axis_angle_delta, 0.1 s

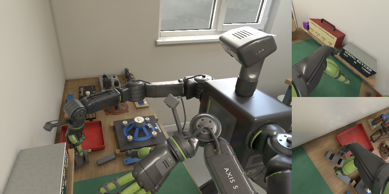R 631 -178 78, -17 34 -93, 40 -83 -38, 46, tips 15 16 125, 24 77 125, 7 77 125, -10 40 66, -21 40 60. L 499 172 322, 66 -51 -56, -61 -79 1, 96, tips 15 12 123, 21 -106 124, 4 -106 125, -13 -107 122, -28 -104 102. Base. Camera 529 489 698, -25 -84 -49, -96 28 2

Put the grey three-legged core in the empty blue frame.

right position: 0.6 0.3 -2.6; rotation: -0.85 -0.39 -0.35 0.1; gripper: 4.6; thumb: 0.0 0.0 0.0; index: 0.0 0.0 0.0; middle: 0.0 0.0 0.0; ring: 0.0 0.0 0.1; little: 0.0 0.0 0.0
left position: 0.0 0.0 0.0
